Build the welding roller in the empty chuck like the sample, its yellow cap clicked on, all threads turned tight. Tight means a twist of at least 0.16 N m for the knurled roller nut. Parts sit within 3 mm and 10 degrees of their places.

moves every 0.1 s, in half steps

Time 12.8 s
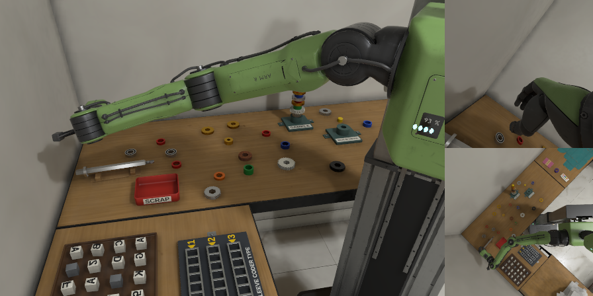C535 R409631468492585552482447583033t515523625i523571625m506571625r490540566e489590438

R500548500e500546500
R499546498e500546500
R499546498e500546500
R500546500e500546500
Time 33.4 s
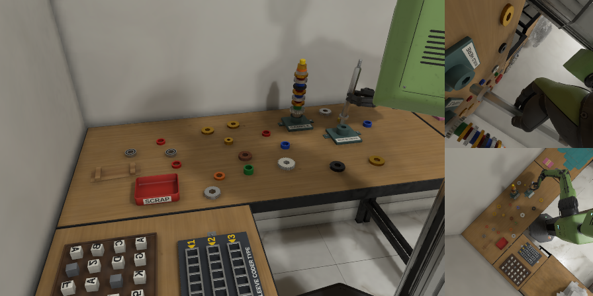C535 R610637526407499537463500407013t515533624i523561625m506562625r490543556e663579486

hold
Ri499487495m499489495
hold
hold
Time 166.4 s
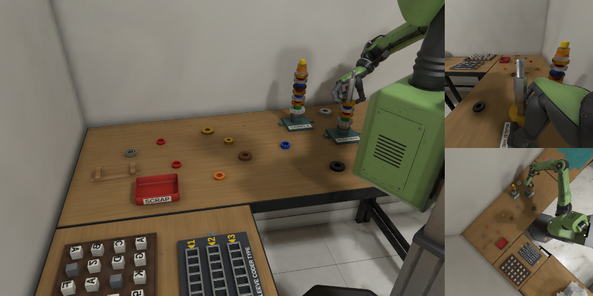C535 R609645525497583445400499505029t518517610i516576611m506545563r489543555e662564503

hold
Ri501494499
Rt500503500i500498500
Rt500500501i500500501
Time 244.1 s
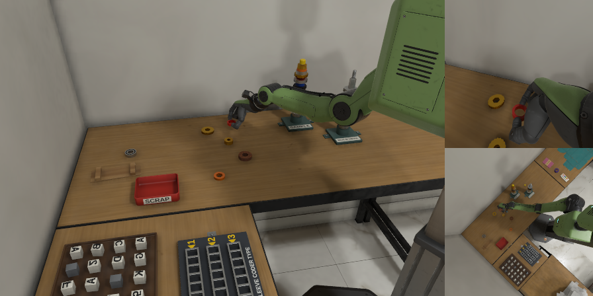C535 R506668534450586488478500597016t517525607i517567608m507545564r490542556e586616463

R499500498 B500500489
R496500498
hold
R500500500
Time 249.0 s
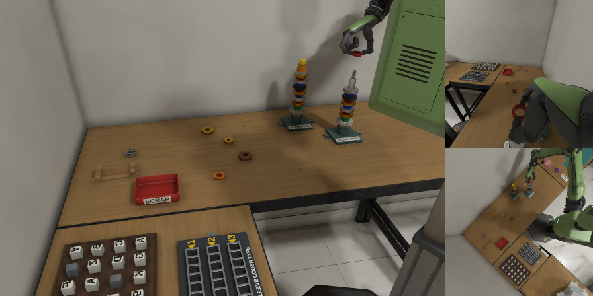C535 R608602526498586450400498500016t518525607i517567608m507545564r490543556e661519503

hold
R502498499499498498500
hold
hold
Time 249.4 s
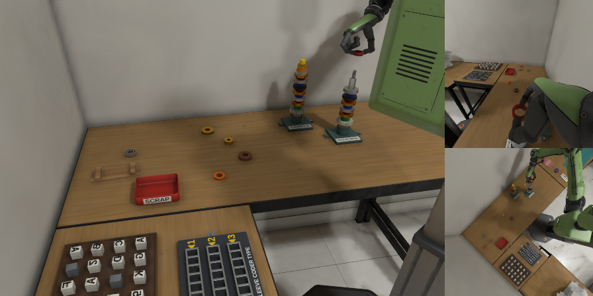C535 R609601526501586448400500498016t518525607i517567608m507545564r490543556e659519504

hold
R499508498e500508500
R500520500e500522500
R500536500e500536500
R500546500e500544500
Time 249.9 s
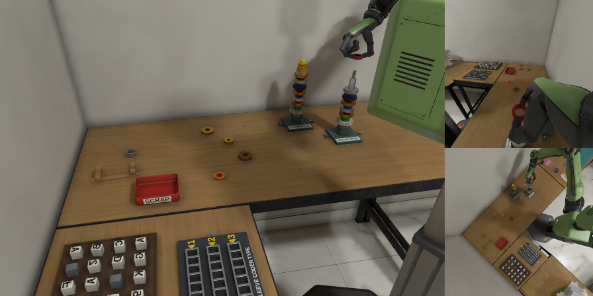C535 R609606526501586448400500498016t518525607i517567608m507545564r490543556e659523504

R500556500e501548502
R498554501e500548500
R498548501e500546500
R497542500e500544500
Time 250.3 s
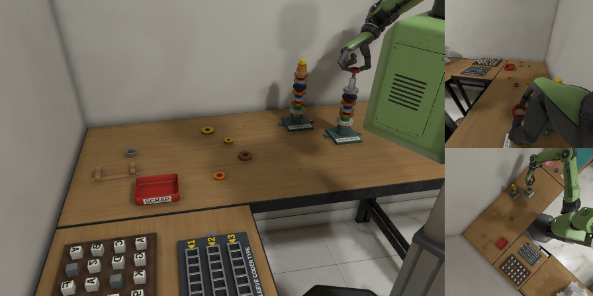C535 R609617526501586449400500498016t518525607i517567608m507545564r490543556e659533504

R498546501e500544500
R498548501e500546500
R498546501e500546500
R498542501e500544500
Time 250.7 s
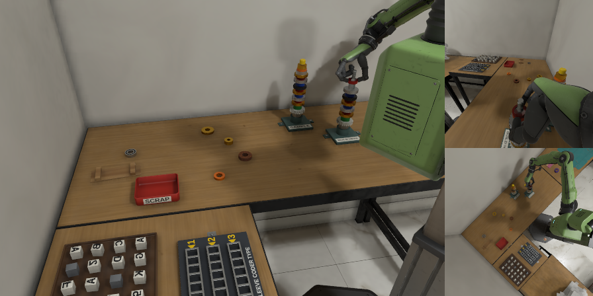C535 R609626526501586449400500498016t518525607i517567608m507545564r490543556e659543504

R498534501e502542499
R498520501e502526499
R499506498
Rt498503499i501493498
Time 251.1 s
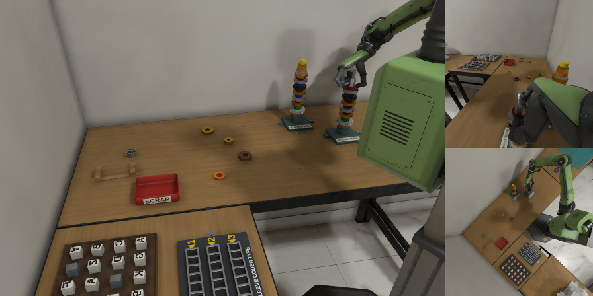C535 R609631526501586448400500498016t518525607i517567608m507545564r490543556e659549503

hold
hold
Rt499502499
R500502500t500501499i501496498
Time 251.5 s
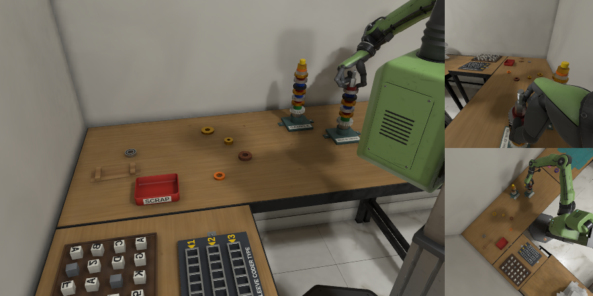C535 R609631526501586448400500498016t517524607i517567608m507545564r490543556e659549503

Rt500501500i500499500
Rt500499500i500501500
Rt499497500i499503500
Rt499495500i499504500
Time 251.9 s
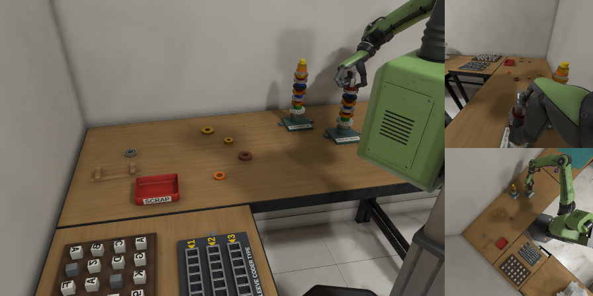C535 R609632526501586448400500498019t517523607i517569608m507545564r490543556e659549504

Rt499494500i499507500m500499502r500499502
Rt499495500i499507500m500499505r500499505
Rt499496500i499506500m500499507r500499505
R499500506500504500500t498491504i498511503m500499507r500499505
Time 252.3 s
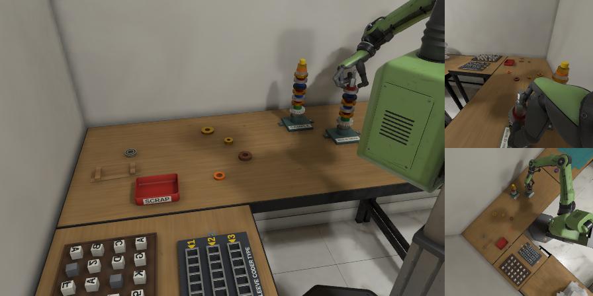C535 R609631526501586448400500498027t516518607i516575607m507544568r490542560e659549504

R500496520503512498500t498484512i499513510m500500505r500499505
R501492534506520498500t497484512i499508509m500500503r500498504
R501492547506528498500t494488508i500502506
R504498552506534498500t498502500m500500501
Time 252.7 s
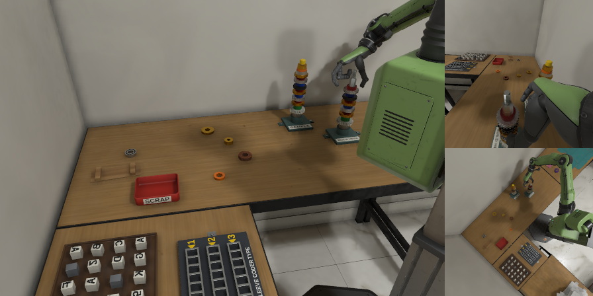C535 R609630534495587452401502514049t513501619i515586618m507543574r490540566e661549503

R510512550507538500500t501507498
R515530546508538501500i500499500
R521542542508538504500
R525548539508538504500
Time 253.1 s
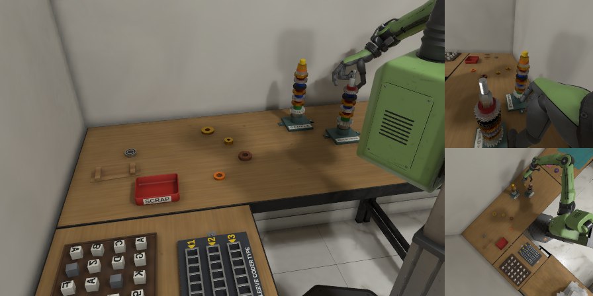C535 R612635543483589459408500538041t515508617i515585618m507543574r490540566e668554501

R528548537507538502500
R528546537507538502500
R529544535507538502500
R528540534507538502500
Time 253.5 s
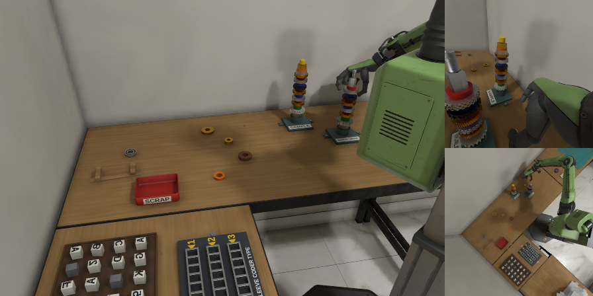C535 R618646552469591471424495565041t515508617i515585618m507544574r490540566e675562498

R527538532507538502500
R525534529507538502500
R522532526506538501500
R522528526504540502500
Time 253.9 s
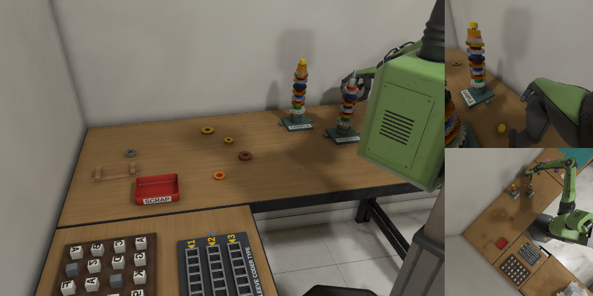C535 R623653558462591483442491581041t515508617i515585618m507544574r490540566e681569495

R522526526504540502500
R522524523506538501500
R524522522506538501500
R526520521506538501500
